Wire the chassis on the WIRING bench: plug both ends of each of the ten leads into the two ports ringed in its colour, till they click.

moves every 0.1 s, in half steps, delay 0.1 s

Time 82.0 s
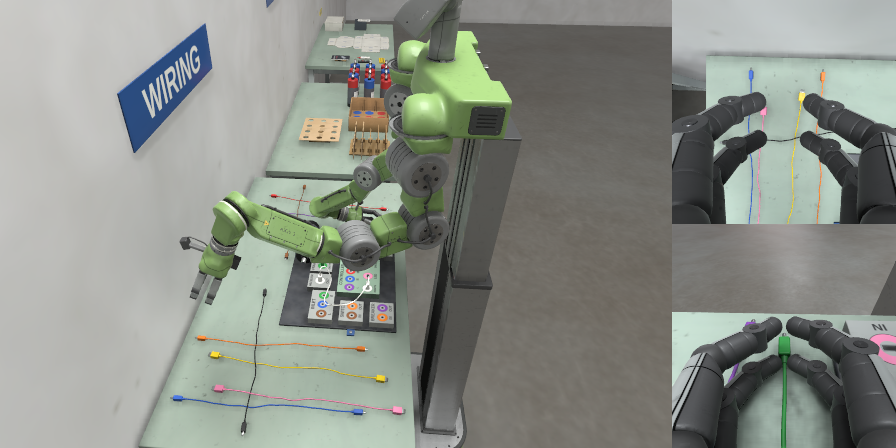C536 R548771621595531497497500400001t518492647i518509646m482510647r482490647e533697592 L423697454459591503509500600030t518523647i518477647m482477647r482523647e514676469

Rt500503500i500496500m500499499r500500499
Rt500506500i500495500m500499499r500500499
Ri500494499
Rt500505499i500493499
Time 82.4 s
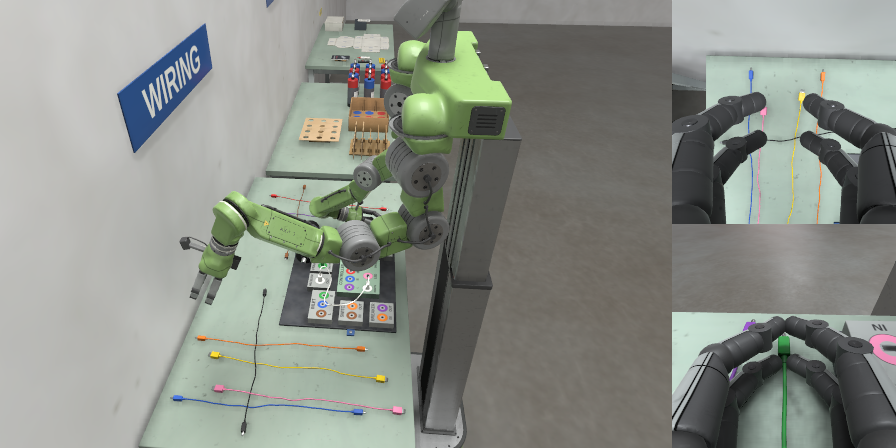C536 R548771621595531497497500400000t518495648i518508648m482509647r482490647e533697592 L422697454459591503509500600030t518523647i518477647m482477647r482523647e514676469

Rt500506497i500493497m500495498r500504499
Rt500518489i500475486m500477488r500522489
Rt500532477i500457467m500459470r500540472
Rt500541465i500447447m500449451r500550453
Ri500447447
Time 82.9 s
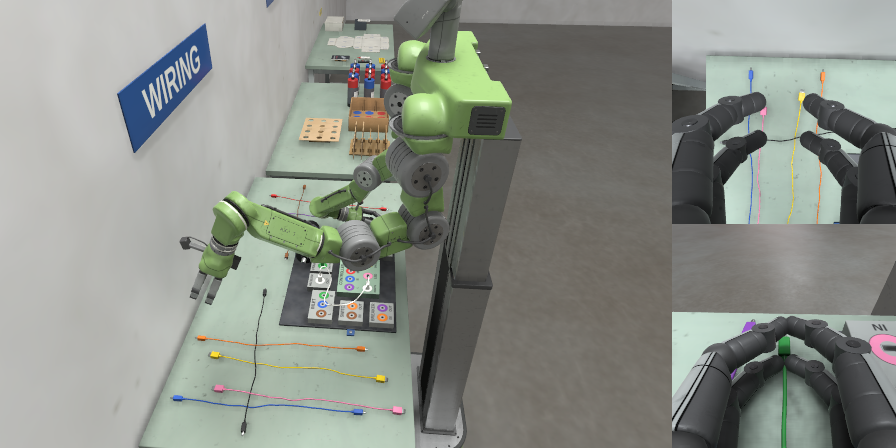C536 R548771621595531497497500400000t518499646i518507647m482508646r482492646e533697592 L422697454459591503509501600030t518523647i518477647m482477647r482523647e514676469

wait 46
R502492500
R502482500
R502470498
R500462498
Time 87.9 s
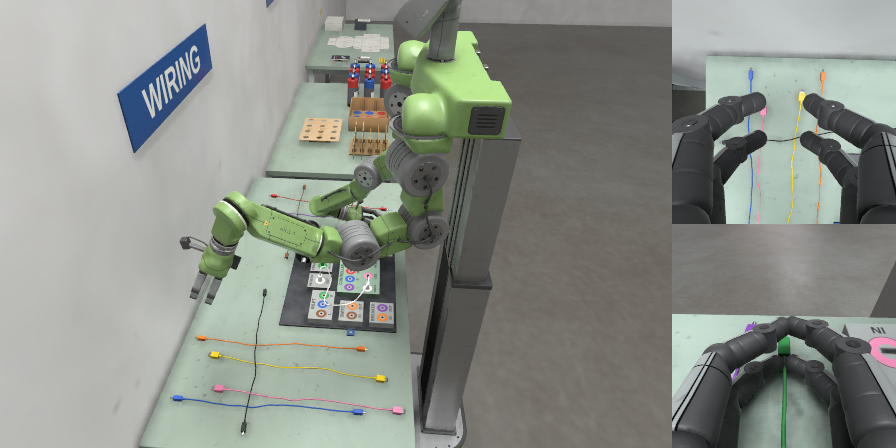C536 R548770621595531497497500400000t518499646i518507648m482508646r482492646e533696591 L422697454459591503509501600030t518523647i518477647m482477647r482523647e514676469

R493466503499498504500
R481476505501494508500
R458474507501488518500
R437468511499482526500e507470483
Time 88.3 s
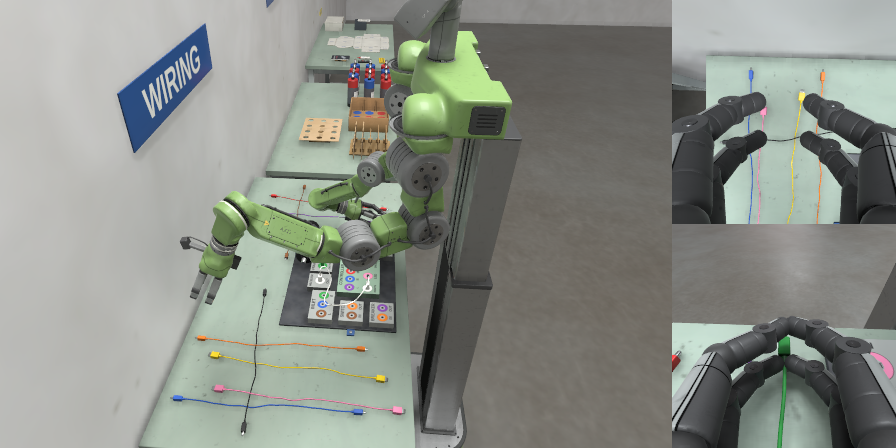C536 R546763621594534499499500400000t518499646i518507648m482508646r482492646e535691589 L423697454459591503509501600030t518523647i518477647m482477647r482523647e514676469

R410462512498478534500e501464486 Le494506499
R388458510494478542500
R380458498492480543500
R379456484492484541500
